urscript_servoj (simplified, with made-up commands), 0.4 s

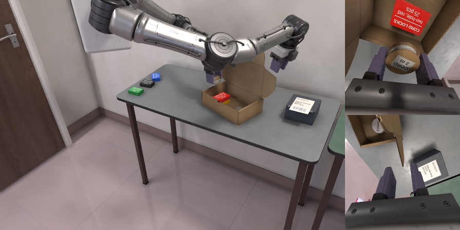R joints 64 13 -50 50 64 -97 -94, 663 -137 251, -13 22 -97, 86 52 0, 30. L joints 47 24 -75 100 51 -92 22, 438 58 130, 0 0 -100, -75 -67 0, 55. Torso joints 431. Camera 197 -1150 753, 1 83 -56, 99 -7 -9
right: servoj([1.1151, 0.2237, -0.8740, 0.8684, 1.1198, -1.6993, -1.6363])
right: rq_move(173)
left: servoj([0.8155, 0.4112, -1.3032, 1.7406, 0.8899, -1.6086, 0.3803])
left: rq_move(106)
set_torso([0.431])

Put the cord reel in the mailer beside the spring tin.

right: servoj([1.1138, 0.2242, -0.8736, 0.8711, 1.1204, -1.6996, -1.6347])
left: servoj([0.8939, 0.1695, -1.3396, 1.4001, 0.8976, -1.5437, 0.1562])
left: rq_move(118)
